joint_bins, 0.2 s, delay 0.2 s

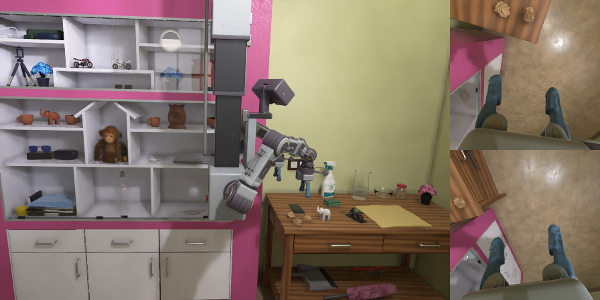R joints 152 -5 48 89 40 -63 9, 368 -15 315, 0 0 -100, 0 -100 0, 72. L joints 170 -17 -33 123 -34 -52 -3, 307 285 296, 0 0 -100, 0 -100 0, 72. Torso joints 441. Base. Camera -93 -1357 790, 6 98 -21, 100 -6 3

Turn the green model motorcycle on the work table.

128 128 127 127 128 128 127 255 128 128 128 127 128 128 129 255 128 131 129 125
